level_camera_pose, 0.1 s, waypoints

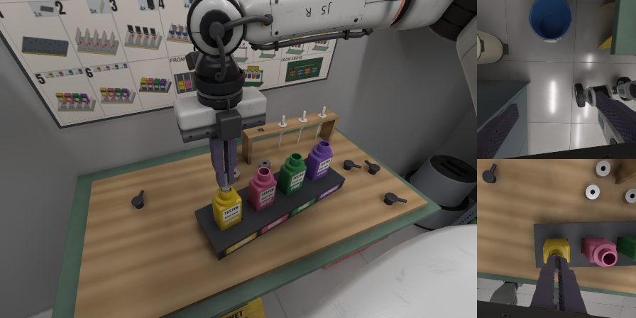R -26 310 293, 0 100 0, 93 0 37, 7. L -400 409 -122, 0 100 0, 85 0 53, 128. Base. Head -32 42. Camera 507, 0 67 75, 100 0 0
R493578323500600500593500537007 L400602219500600500585500553128 B500500500 E500500

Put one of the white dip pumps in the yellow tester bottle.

R494579323500600500593500537000 L400602220 E501499
